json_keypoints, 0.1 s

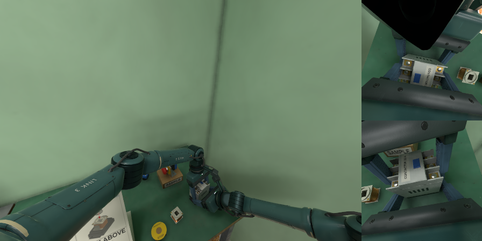R 538 20 821, 43 62 -65, 82 -57 0, 88. L 542 30 846, -14 -20 -97, -82 57 0, 80. Base. Camera 117 22 1448, 86 21 -47, 24 -97 0
{"right": {"points": [486.0, -54.8, 898.9, 493.3, 50.7, 820.5, 582.0, -10.8, 820.5]}, "left": {"points": [558.1, 53.1, 962.9, 500.6, 58.2, 846.5, 582.5, 0.9, 846.4]}, "base": [0.0, 0.0, 0.000]}

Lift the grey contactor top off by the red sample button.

{"right": {"points": [484.8, -55.5, 894.8, 491.6, 49.4, 815.7, 580.2, -12.3, 815.1]}, "left": {"points": [558.9, 54.1, 966.4, 503.9, 55.2, 850.7, 577.6, 3.5, 850.1]}}
